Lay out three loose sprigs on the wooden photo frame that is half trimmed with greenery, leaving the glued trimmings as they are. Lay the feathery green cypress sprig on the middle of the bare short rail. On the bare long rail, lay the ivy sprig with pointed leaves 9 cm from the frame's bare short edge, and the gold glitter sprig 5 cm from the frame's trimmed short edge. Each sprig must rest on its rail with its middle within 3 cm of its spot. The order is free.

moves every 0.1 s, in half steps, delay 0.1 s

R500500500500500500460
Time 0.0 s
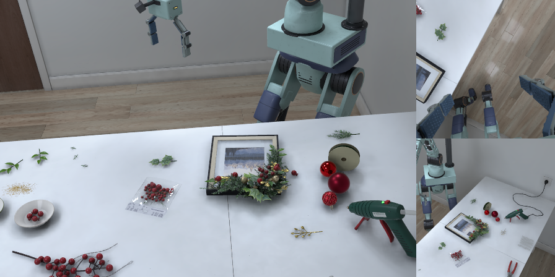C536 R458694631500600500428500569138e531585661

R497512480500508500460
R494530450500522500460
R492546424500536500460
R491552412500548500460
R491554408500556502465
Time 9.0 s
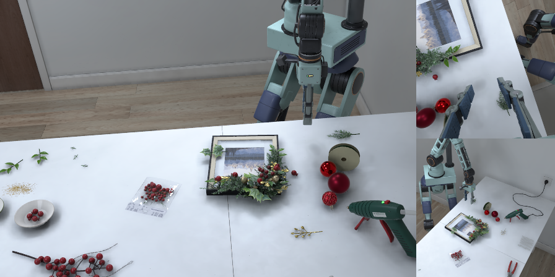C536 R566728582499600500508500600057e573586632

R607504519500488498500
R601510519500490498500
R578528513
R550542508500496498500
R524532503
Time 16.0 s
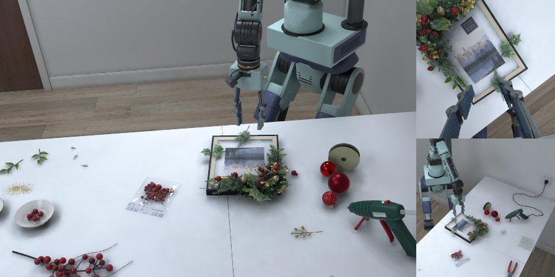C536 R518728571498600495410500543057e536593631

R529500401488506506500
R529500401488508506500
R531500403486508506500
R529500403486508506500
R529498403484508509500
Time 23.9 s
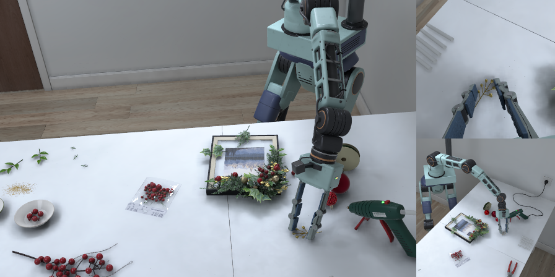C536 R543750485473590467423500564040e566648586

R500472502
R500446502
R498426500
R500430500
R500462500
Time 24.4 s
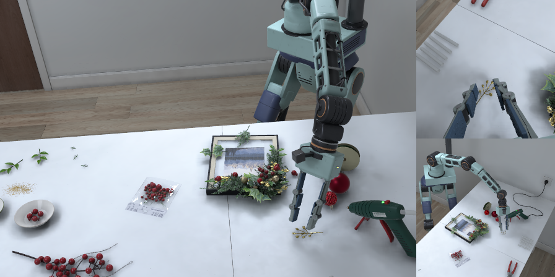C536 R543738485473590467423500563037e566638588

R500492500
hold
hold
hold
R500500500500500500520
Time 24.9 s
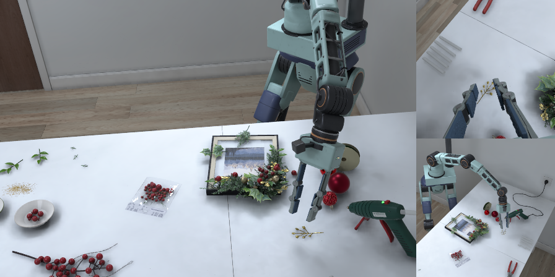C536 R543735485473590467423500564037e566638589

hold
R502496502
R504492502
R502492502
hold
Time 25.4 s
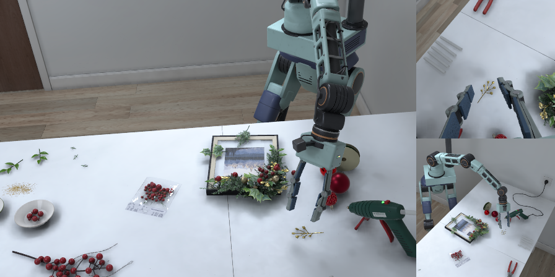C536 R544734485473590467423500564057e566636589

hold
hold
R502534498500502500500
R502564498
R502574498500502500500
R500560500
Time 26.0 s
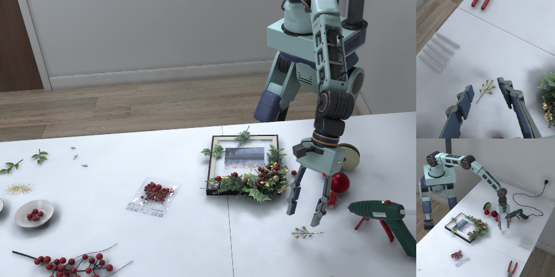C536 R544743485472591468424500564057e567643587

R500544500
R500528498
R500512500
hold
hold
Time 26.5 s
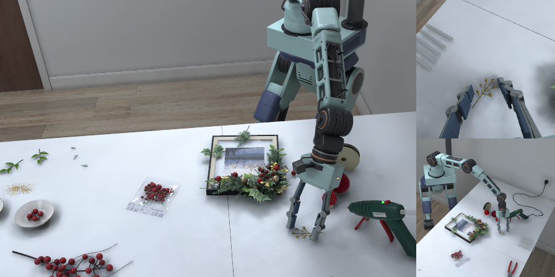C536 R544750485472590467424500565057e567648586

R500506500
R498506500502500498490
R498506500502500498490
R498506500500500500490
R500506500500500500490
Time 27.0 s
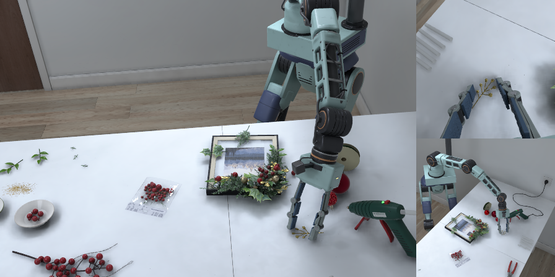C536 R544750485472591468424500565048e567648586

R500506500500500500490
hold
hold
hold
R500504500
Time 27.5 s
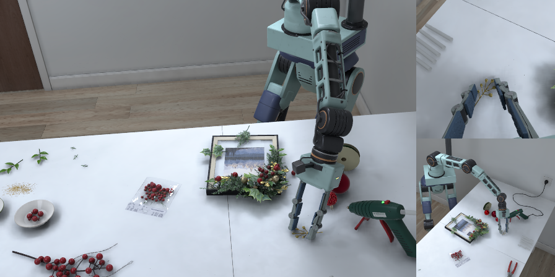C536 R544750485472590467424500565041e567648586

R500492500500500498495
R500472500
R500446500
R500442500
R500466500
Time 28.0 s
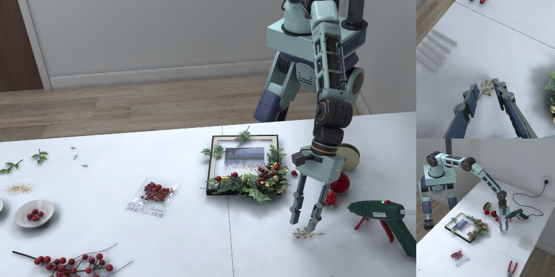C536 R544741485473590467424501565036e566641587

hold
hold
hold
R500482496
R500468492502496500484
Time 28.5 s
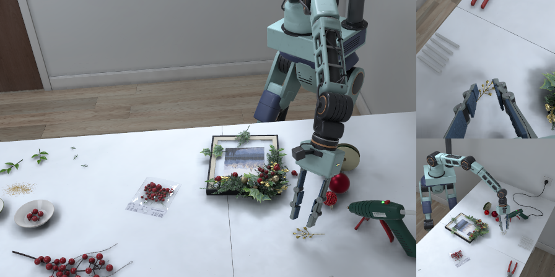C536 R544738484473591467423500564035e566641588

R500470486504476500500
R497484480506454498500
R497492478506444496500
R497496480506442496500
R499500484508440498500
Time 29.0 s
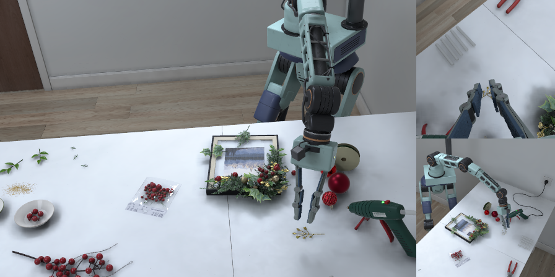C536 R544734480488593464405500531020e556643588

R500502486508444498500
R500502492504464498500
hold
hold
hold
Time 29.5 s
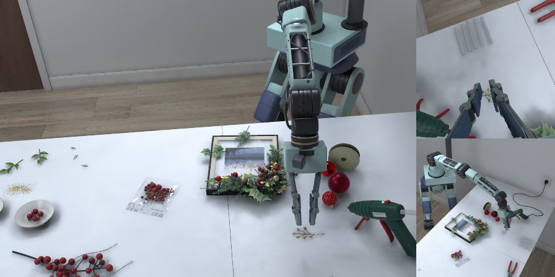C536 R544734478499594466400500504020e551650587

R500530498500504500500
R500560496500508500500
R500572496500508500500
R498560498500506500500
R498542500
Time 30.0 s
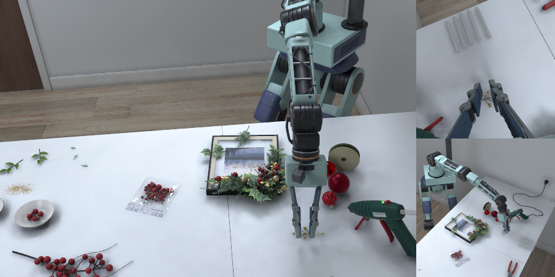C536 R543747477497594466400500509020e553661586

R500530500
R502514506
R503506516504500500500
R503506528512500500500
R503508534516500499500
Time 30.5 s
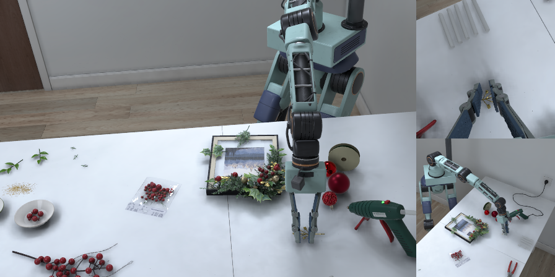C536 R544751480497595469400500509020e553661586

R505508540512500498500
R506506548
R506506556
R506506554
R506506548
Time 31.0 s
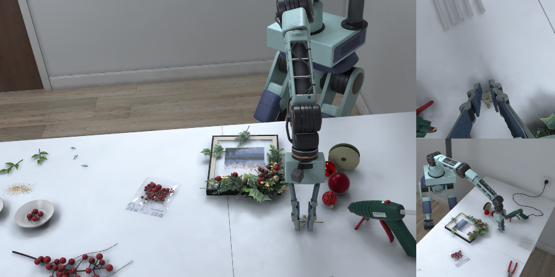C536 R545751491498596474400500509020e549645589

R503506542
R501498524
R500488506502500500537
R500468496502498500500
R502456498502492500500
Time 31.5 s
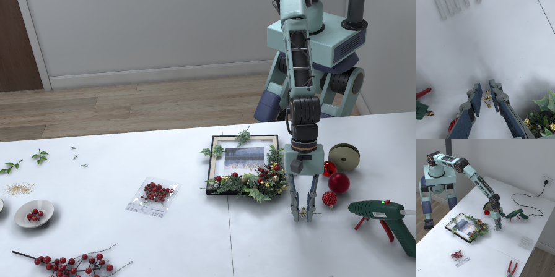C536 R545748496498597474400500509029e549637591

R500464500504466500500
R500478500506442500500
R498486502508432502500
R500484502508428502500
R502486504508426504500
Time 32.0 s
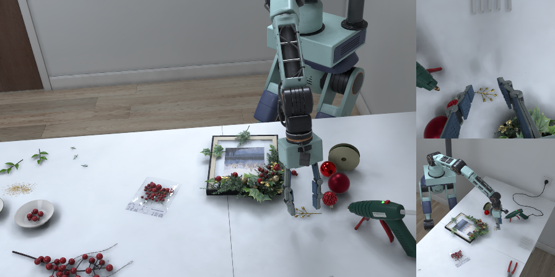C536 R546741497508598481408500460057e542641592

R500486504506426504500
R502486506506428504500
R500486508506428506500
R502488508504428508500
R502488508502428508500
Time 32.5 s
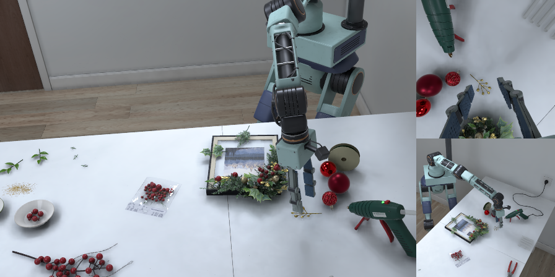C536 R546736498512599495460500408057e544652589

R500490510502428506500
R500494510502428508500
R500498510500428508500
R502498510500428508500
R500498510498428508500
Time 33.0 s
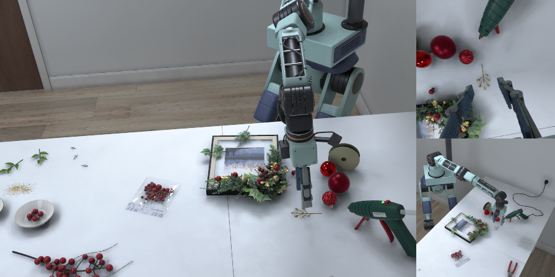C536 R546735501506600501521500402057e549656587

R500500508498430508500
R498498508496428506500
R502500506496434506500
R500498504496460504500e480478509
hold
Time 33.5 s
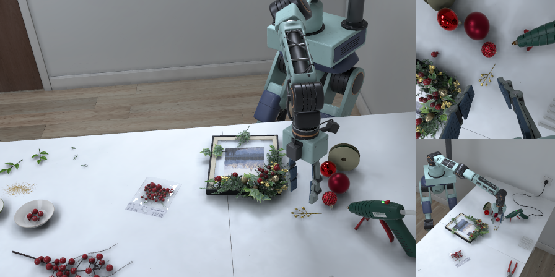C536 R546735503500600500571500430057e546648589

R498500500500498500500
hold
hold
R496534498
R496564496
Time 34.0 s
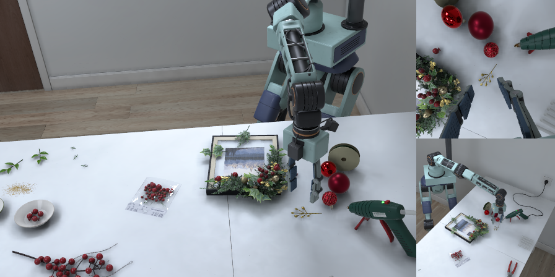C536 R546737503500600500572500430057e545650589

R496574496
R498558498
R498542500
R498528498
R500514500
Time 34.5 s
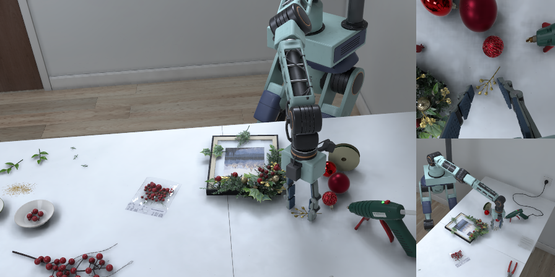C536 R545751502500600500572500430057e547660587

R500508500500500500490
R500508500500500500490
R500508500500500500490
R502508500500500500488
R502508500
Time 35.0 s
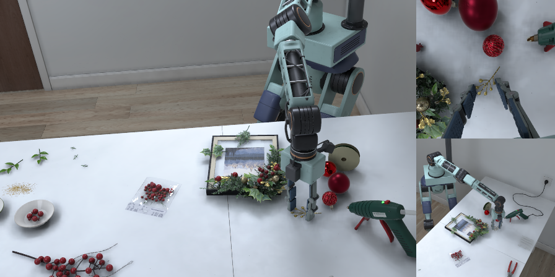C536 R545751502500600500572500430044e547660587

hold
hold
hold
R502506502
R502492502
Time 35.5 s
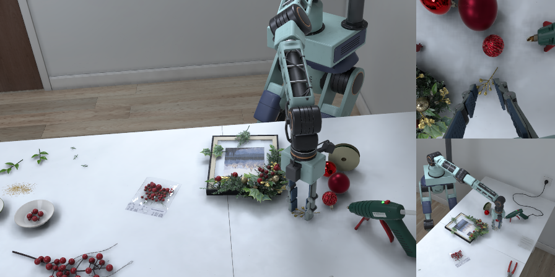C536 R545751502500600500572500430039e547659587

R502474500
R500444498
R500424500
R500418502
R500428502
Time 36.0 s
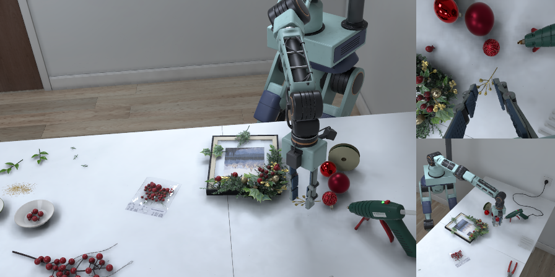C536 R545736502500600499572500430038e546650589

R500458500
R500486500
hold
hold
R484492511500530500500
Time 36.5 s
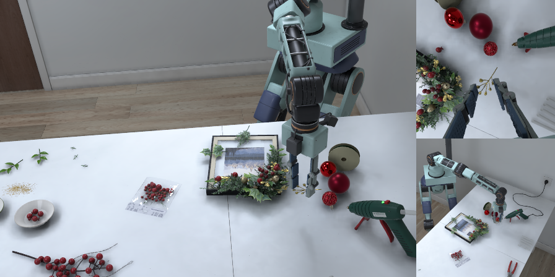C536 R545731502500600500572500430038e546647589

R469484521500558500500
R453484530500568500500
R447494536500568498500
R441500540500568498500
R439498542500568500500
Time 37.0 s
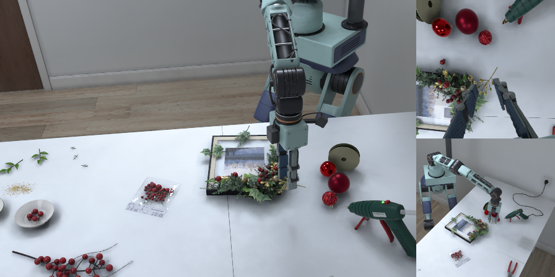C536 R531728512500600499513499401038e536636596

R443498540502568500500
R443500540502568500500
R443500540500568500500
R443500540500566500500
R441500540500568500500
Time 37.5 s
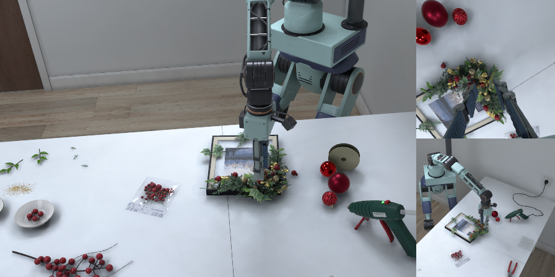C536 R517728521500600500457500410038e529627603

R441500540502568500500e477482525
R443498540502566500500
R443500540500566500500
R443500540500568500500
R441500540500568500500
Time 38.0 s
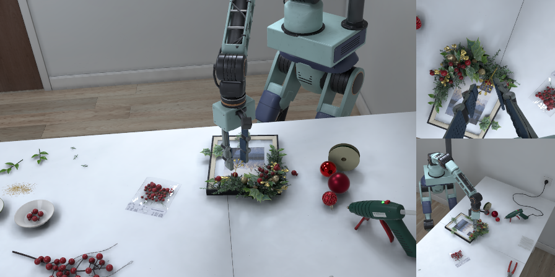C536 R502728532500600500412500453038e524622609

R441504540500568500500
R443510538500568500500
R451526534502568500500
R463544525502564500500
R478560515500542500500
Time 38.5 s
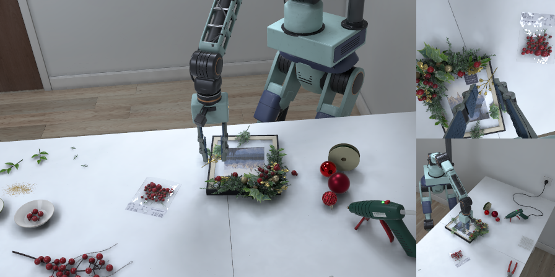C536 R488734541501600500401500515038e521623611

R490566508500522502500
R496554502500508502500
R500536498
R500516500
hold
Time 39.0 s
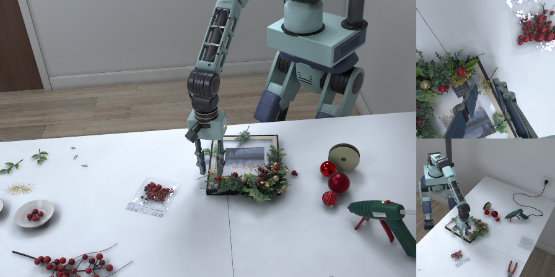C536 R486746542500600500403500525038e519629609

hold
hold
R498500500500500500511
hold
R500500500
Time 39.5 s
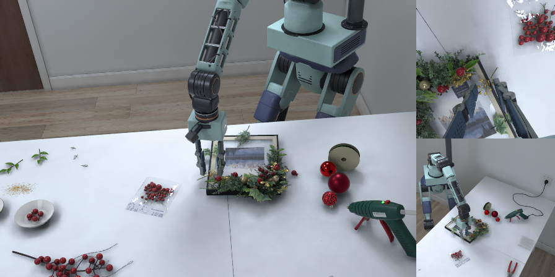C536 R486746542500600500403500525046e519629609

hold
R500496500
R500478500
R500452500500500500540
R498424498500500500540
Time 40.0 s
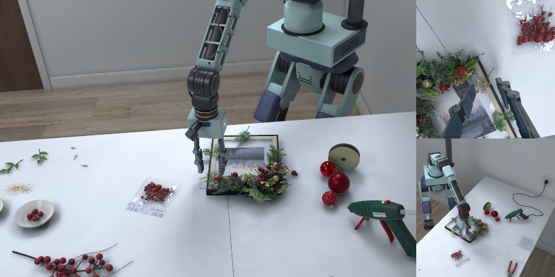C536 R486741542500600500403500525050e520626610

R492406496500500500540
R484400491500500500540
R475404485500500498540
R471418483502500498540
R469434483502500500540
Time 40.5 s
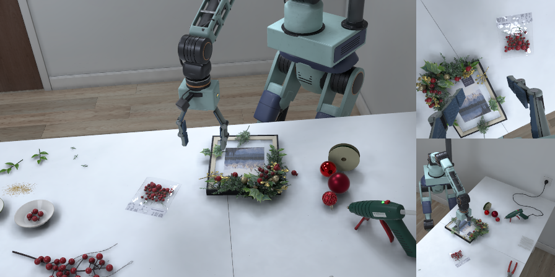C536 R481715539500600500403500525111e522619613

R482464489500500500527
hold
hold
hold
hold
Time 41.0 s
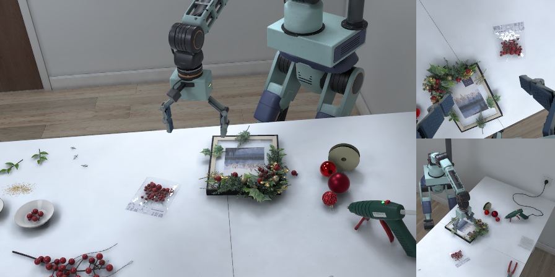C536 R479711538500600500403500525138e521621612

hold
hold
hold
hold
hold
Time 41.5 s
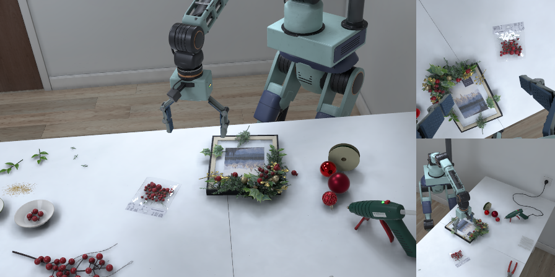C536 R479711538500600500403500525138e521621612

hold
hold
hold
hold
hold
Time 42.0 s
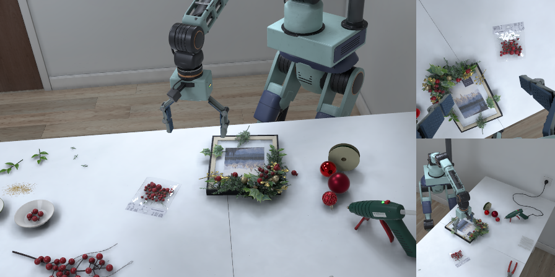C536 R479711538500600500403500525138e521621612

done
